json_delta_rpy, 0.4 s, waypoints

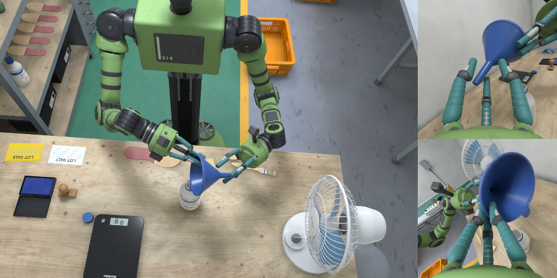R 488 89 312, 35 91 -22, 94 -33 12, 10. L 516 168 294, 69 -70 21, -73 -67 16, 47. Camera 891 82 1202, -47 3 -88, -5 100 6

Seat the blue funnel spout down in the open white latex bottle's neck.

{"right": {"position": {"x": 0.4, "y": -1.0, "z": -0.1}, "rotation": {"roll": -0.9, "pitch": -0.3, "yaw": 0.0}, "grip": 0.00}, "left": {"position": {"x": -23.3, "y": 24.0, "z": -7.3}, "rotation": {"roll": 0.1, "pitch": 0.1, "yaw": 0.1}, "grip": 0.85}}
